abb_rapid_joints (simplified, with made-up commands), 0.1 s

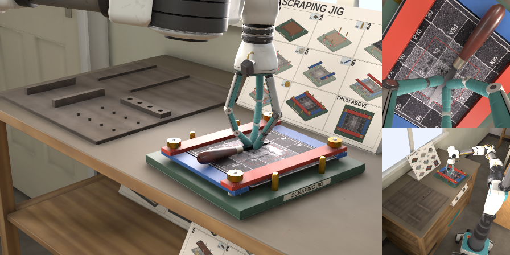R joints 75 80 -81 107 86 -85 -47, 478 -504 51, -3 0 -100, 28 96 0, 4, tips 0 -12 199, 2 5 198, -7 5 198. Torso joints 374. Base. Camera -528 -984 508, 79 49 -36, 52 -85 0
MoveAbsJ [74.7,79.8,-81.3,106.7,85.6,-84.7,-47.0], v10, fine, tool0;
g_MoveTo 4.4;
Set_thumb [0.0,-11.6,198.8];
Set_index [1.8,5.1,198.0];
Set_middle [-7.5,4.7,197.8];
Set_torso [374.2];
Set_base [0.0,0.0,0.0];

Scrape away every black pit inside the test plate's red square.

MoveAbsJ [73.1,82.5,-80.4,105.3,86.4,-83.5,-36.2], v400, fine, tool0;
g_MoveTo 0.0;
Set_thumb [0.0,-6.0,197.6];
Set_index [-2.6,-1.4,195.9];
Set_middle [-2.2,1.7,196.6];
Set_base [0.3,-0.2,0.1];
